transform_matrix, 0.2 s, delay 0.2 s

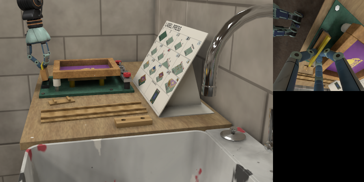R 281 156 98, 12 -7 -99, 99 1 12, 1, tips 0 -12 146, 6 5 144, -4 4 145. Base. Camera 379 -1162 391, 21 93 -30, 98 -21 1
matrix: 0.000 0.993 0.122 0.281 0.998 0.009 -0.069 0.156 -0.069 0.122 -0.990 0.098; gripper: 0.001; thumb: 0.000 -0.012 0.146; index: 0.006 0.005 0.144; middle: -0.004 0.004 0.145
base: 0.000 0.000 0.000

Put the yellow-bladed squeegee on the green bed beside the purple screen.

matrix: -0.001 0.994 0.112 0.281 0.999 0.005 -0.036 0.153 -0.036 0.112 -0.993 0.097; gripper: 0.010; thumb: 0.000 0.006 0.136; index: -0.013 -0.008 0.130; middle: 0.016 -0.009 0.129
